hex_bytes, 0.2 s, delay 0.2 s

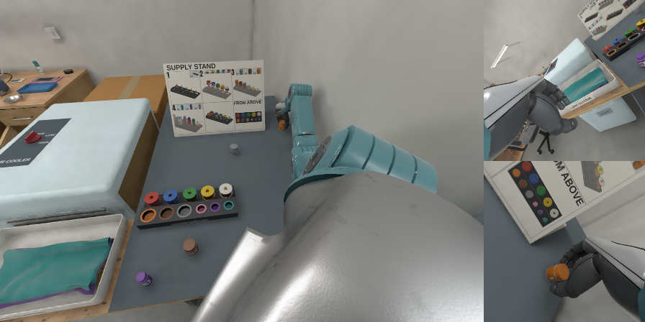R 192 487 719, 19 98 6, -31 0 95, 44, tips 15 17 124, 21 76 125, 4 76 125. L -412 376 -88, -10 97 22, 40 25 -88, 32, tips 15 -23 124, 21 -70 125, 4 -70 125. Base. Head -59 46. Camera 523, 0 72 70, 100 0 0

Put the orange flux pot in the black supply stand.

8008008008008008009F580080080080080080080081D800800800800800800800AC1800800800800800800800800800800800800800800
